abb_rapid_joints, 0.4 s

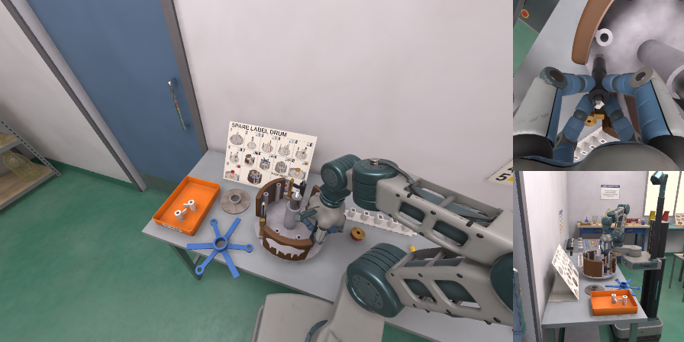R joints 18 -64 -26 141 3 66 47, 355 75 178, 0 -2 -100, 100 -7 1, 20, tips 0 -19 156, 20 0 156, 0 19 156, -19 0 157. Torso joints 585. Base. Camera 18 185 740, 68 20 -71, 28 -96 0
MoveAbsJ [18.2,-63.8,-26.4,141.4,2.9,65.8,47.2], vmax, fine, tool0;
g_MoveTo 19.8;
Set_thumb [0.0,-19.4,156.1];
Set_index [20.0,0.0,156.4];
Set_middle [0.0,19.4,156.4];
Set_ring [-19.0,0.0,156.7];
Set_torso [585.3];
Set_base [0.0,0.0,0.0];

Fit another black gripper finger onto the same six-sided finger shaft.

MoveAbsJ [21.7,-68.5,-23.0,141.4,2.5,62.3,48.3], vmax, fine, tool0;
g_MoveTo 5.6;
Set_thumb [0.0,-16.3,155.1];
Set_index [15.0,0.0,154.4];
Set_middle [0.0,14.4,154.4];
Set_ring [-14.0,0.0,154.7];
